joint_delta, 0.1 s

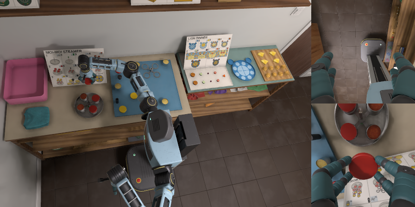R joints 108 80 -95 76 90 -102 12, 437 -552 210, 0 1 -100, 96 -29 0, 43, tips 18 -29 131, 19 30 130, -19 30 131, -19 -29 130. L joints 144 53 -104 119 -48 101 -24, 327 178 348, 0 0 -100, 0 -100 0, 112, tips 19 66 131, 19 -66 131, -19 -66 131, -19 66 131. Torso joints 658. Base. Camera 323 321 1607, -21 -40 -89, -97 21 14

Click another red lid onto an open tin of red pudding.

R469424500461516529508485t500506499i500490498m500490498r500509498 B500500500
